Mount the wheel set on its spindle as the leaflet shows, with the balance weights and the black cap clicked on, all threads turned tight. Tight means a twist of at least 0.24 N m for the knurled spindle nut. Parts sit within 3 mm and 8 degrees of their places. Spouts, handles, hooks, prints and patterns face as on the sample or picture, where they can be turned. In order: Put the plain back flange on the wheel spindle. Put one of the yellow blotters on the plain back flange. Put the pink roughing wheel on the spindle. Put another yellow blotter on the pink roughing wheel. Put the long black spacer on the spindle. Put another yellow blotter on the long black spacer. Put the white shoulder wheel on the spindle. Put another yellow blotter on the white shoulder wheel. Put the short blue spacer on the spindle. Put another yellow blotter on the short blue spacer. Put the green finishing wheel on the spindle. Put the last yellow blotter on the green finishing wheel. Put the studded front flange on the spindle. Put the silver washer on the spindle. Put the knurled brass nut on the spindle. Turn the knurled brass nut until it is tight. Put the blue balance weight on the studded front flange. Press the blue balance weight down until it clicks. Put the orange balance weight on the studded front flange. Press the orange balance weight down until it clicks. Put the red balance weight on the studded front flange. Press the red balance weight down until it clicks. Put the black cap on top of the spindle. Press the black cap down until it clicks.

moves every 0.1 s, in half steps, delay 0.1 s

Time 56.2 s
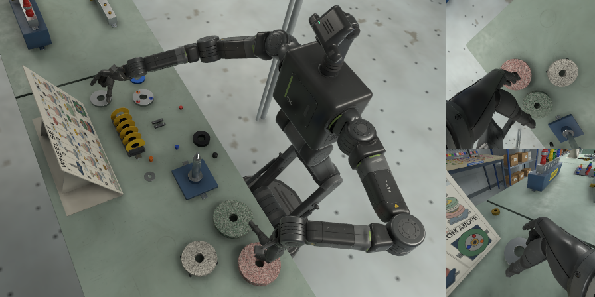C555 R404851554457581460432500573072t515488623i515605624m506543574r490540566l478539560e517800577 L558814380458566563469425558096t515512623i521394624m504394625r487393622l472396602e650759366

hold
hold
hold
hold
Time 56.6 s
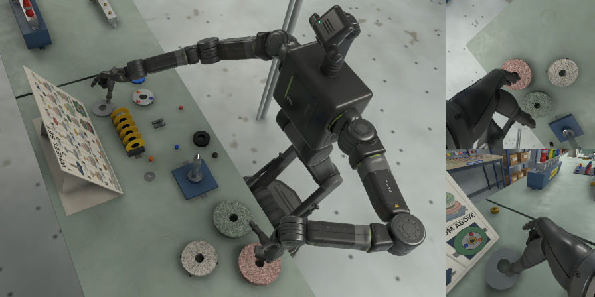C555 R405852554457581460432500573072t515488623i515605624m506543574r490540566l478539560e517800577 L558814380458566563469425558096t515512623i521394624m504394625r487393622l472396602e650759366

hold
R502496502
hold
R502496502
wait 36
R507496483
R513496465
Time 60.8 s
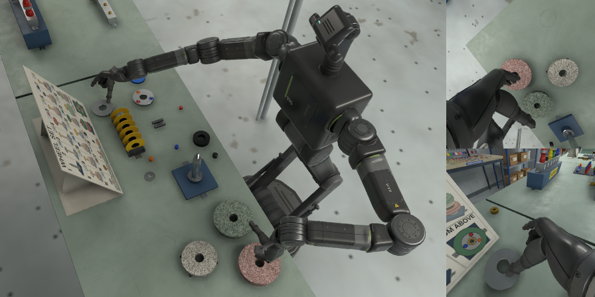C555 R405852555457581460432500573072t515488623i515605624m506543574r490540566l478539560e517800577 L558814380458566563470425558096t515512623i521394624m504394625r487393622l472396602e650759366

R518498449
R518496449
R516498453
R513498465
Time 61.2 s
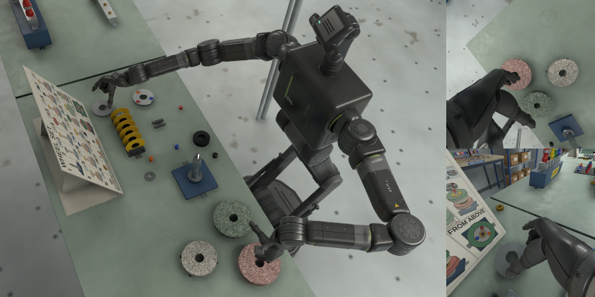C555 R408851545457581460432500573072t515488623i515605624m506543574r490540566l478539560e518803575 L558814380458566563469425558096t515512623i521394624m504394625r487393622l472396602e650759366

R510498481
R504496494
hold
hold
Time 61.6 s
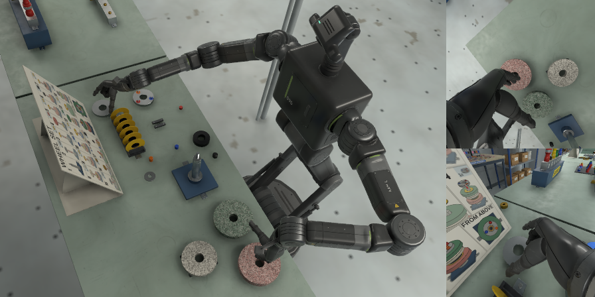C555 R409851541457581460432500573072t515488623i515605624m506543574r490540566l478539560e519803574 L558814380458566563470425558096t515512623i521394624m504394625r487393622l472396602e650759366

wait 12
R502514500498502500500e498500498
R500528502
R500534502
R502530502500500502500
